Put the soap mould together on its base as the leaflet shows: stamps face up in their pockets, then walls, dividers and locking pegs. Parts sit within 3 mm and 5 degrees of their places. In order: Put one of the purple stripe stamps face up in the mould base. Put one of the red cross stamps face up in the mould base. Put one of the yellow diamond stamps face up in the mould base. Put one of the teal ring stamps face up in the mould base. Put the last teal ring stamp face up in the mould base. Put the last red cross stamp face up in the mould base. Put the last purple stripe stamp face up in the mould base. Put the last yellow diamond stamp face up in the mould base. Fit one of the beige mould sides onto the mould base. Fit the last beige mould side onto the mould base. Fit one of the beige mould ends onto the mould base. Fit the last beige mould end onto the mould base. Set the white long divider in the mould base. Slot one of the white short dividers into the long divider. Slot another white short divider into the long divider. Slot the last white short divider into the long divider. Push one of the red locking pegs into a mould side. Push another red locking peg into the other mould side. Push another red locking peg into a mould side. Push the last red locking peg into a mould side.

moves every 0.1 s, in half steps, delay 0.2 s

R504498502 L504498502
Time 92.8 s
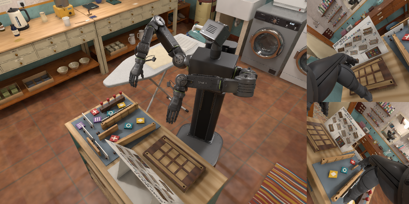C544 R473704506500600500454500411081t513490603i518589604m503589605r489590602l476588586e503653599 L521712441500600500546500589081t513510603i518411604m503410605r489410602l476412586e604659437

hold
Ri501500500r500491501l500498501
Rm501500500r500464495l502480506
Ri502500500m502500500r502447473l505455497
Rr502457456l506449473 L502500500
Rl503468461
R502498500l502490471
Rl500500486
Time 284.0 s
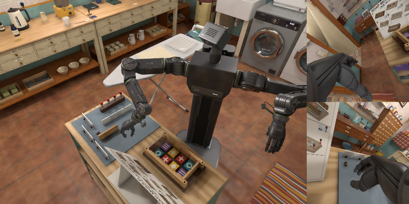C544 R453749438497599484400497502022t513522604i520556606m506556605r492534555l482533550e459678513 L629706390500600500538500592081t513510603i518411604m503410605r489410602l476412586e700686448

R386504568496584500500e505478492
R390510565494580500500e503492488
R404518559496572502500e503502482
R419524549496564502500e502510476
R444530536498548502500
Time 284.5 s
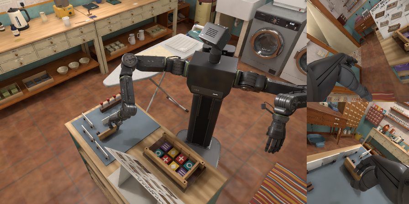C544 R431750451489598484416500555022t513522604i520556606m506556605r492534555l482533550e460674513 L629705390500600500538500592081t513510603i518411604m503410605r489410602l476412586e700686448

R465532522498534502500
R485524511
hold
hold
hold
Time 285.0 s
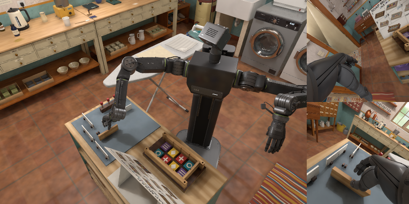C544 R421756457485598487434500576022t513522604i520556606m506556605r492534555l482533550e460676509 L629705390500600500538500592081t513510603i518411604m503410605r489410602l476412586e700686448

R500500502
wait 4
R502498502
hold
hold
R504512502500502500500
R504526502
R504540502
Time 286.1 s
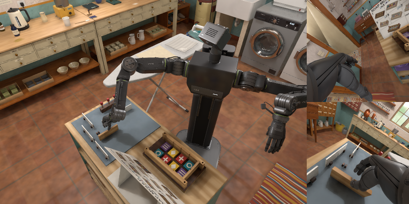C544 R421756457484598487435500576022t513522604i520556606m506556605r492534555l482533550e460677508 L629705390500600500538500592081t513510603i518411604m503410605r489410602l476412586e700686448

R502546502
R502544502498500500500e499528490
R500534502e498530494
R500522502e498522500
Re500508500
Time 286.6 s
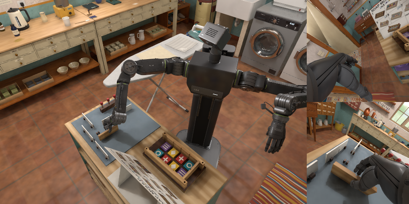C544 R422764457484598487435500576022t513522604i520556606m506556605r492534555l482533550e460681506 L629706390500600500538500592081t513510603i518411604m503410605r489410602l476412586e700686448

hold
Rt500503500i500496500m500498500
Rt500505500i500494500m500495500
Rt500505500i500494500
Rt500505500i500494500m500495500
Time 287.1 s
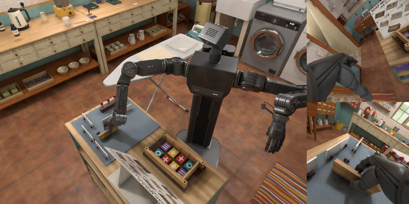C544 R421766457484598486436500576019t513523604i520554606m506555605r492534555l482533550e460682506 L629705390500600500538500592081t513510603i518411604m503410605r489410602l476412586e700686448

Rt500504500i500494500m500495500
Rt500504500i500496499m500495500
Rt500501500m500499500
Rt500506498i499496498m499499499r500500499l500500499
Ri499497499r500500498l500500498
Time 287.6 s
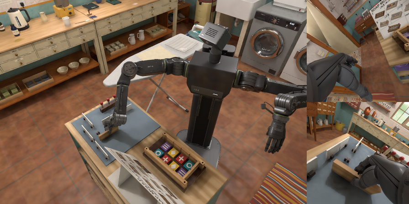C544 R422766457484598486435500576009t513526605i520548606m506549606r492534555l482533550e460682506 L629705390500600500538500592081t513510603i518411604m503410605r489410602l476412586e700686448

hold
Rt501505499r500500498l500500498
hold
hold
R502494502
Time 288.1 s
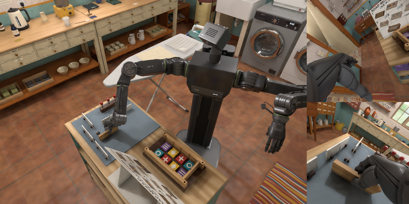C544 R421766457484598486435500576009t513527605i520548606m505549605r492534553l482533547e460682506 L629705390500600500538500592081t513510603i518411604m503410605r489410602l476412586e700686448

R502488502
R500480502
R500476502
R500474502
R500478502
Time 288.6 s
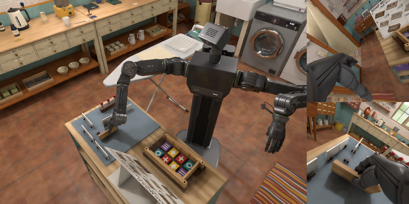C544 R422764457484598486435500576009t513527605i520548606m505549605r492534552l482533547e460681507 L629705390500600500538500592081t513510603i518411604m503410605r489410602l476412586e700686448

R500482502
hold
R502494502
hold
hold
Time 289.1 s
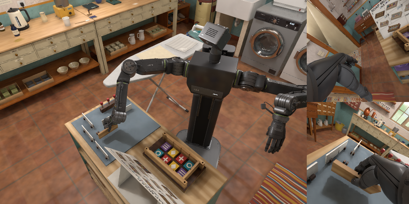C544 R421761457484598486436500576009t513527605i520548606m505549605r492534552l482533547e460680508 L629705390500600500538500592081t513510603i518411604m503410605r489410602l476412586e700686448

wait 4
R502478502500484500500
R502460502500464500500
R506448504500444498500
R510448503500430498500e490508597
R516452503498422498500e491534609
R520456503498418500500e497542612
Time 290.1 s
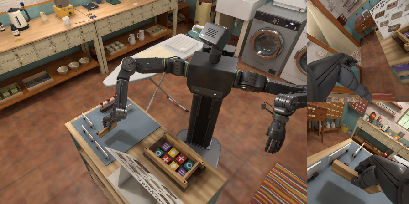C544 R422755457488598484422501562009t513527605i520548606m505549605r492534552l482533547e459679518 L629706390500600500538500592081t513510603i518411604m503410605r489410602l476412586e700686448

R524458504498418500500e501546606
R530462504498418500500
R536468504498418500500
R540472501498418500500
R542478501500416500500t500505498r500501499l500501500
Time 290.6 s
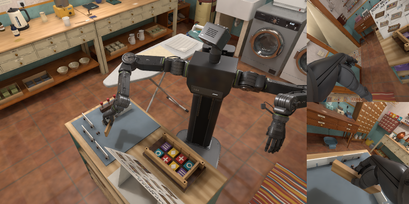C544 R427747457499598479401502511009t513527605i520548606m505549605r492534552l482533547e459687539 L629705390500600500538500592081t513510603i518411604m503410605r489410602l476412586e700686448

R544482501500416498500
R546486501500416498500
R546488501500418498500
R548490501500418498500
R548492499500416498500
